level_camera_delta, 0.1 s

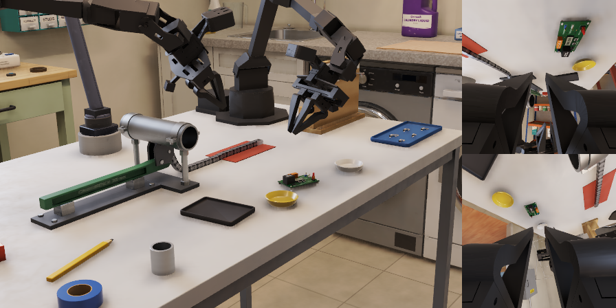R -25 240 1124, 55 77 31, -34 -13 93, 15. L 118 322 1234, -61 73 -30, 43 -1 -90, 17. Camera 422, -1 29 96, 100 3 0

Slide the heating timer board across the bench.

R507503499491487497500 L504526481500500500501
